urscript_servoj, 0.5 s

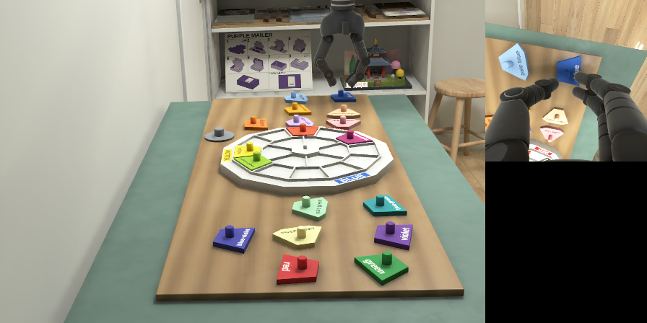R joints 134 58 -138 103 -77 19 -79, 714 -525 73, 0 0 -100, -90 -44 0, 26, tips 0 -25 176, 15 24 178, -15 23 178. Torso joints 522. Base. Camera 265 1132 510, 38 -85 -36, -92 -39 -4
servoj([2.3356, 1.0050, -2.4019, 1.7892, -1.3373, 0.3330, -1.3712])
rq_move(211)
set_thumb([0.000, -0.025, 0.176])
set_index([0.015, 0.024, 0.178])
set_middle([-0.015, 0.023, 0.178])
set_torso([0.522])
set_base([0.000, 0.000, 0.0000])

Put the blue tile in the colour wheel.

servoj([2.3271, 1.0036, -2.4041, 1.7893, -1.3326, 0.3201, -1.3783])
rq_move(213)
set_thumb([0.000, -0.023, 0.176])
set_index([0.015, 0.022, 0.178])
set_middle([-0.015, 0.021, 0.178])
set_base([0.000, 0.000, 0.0001])
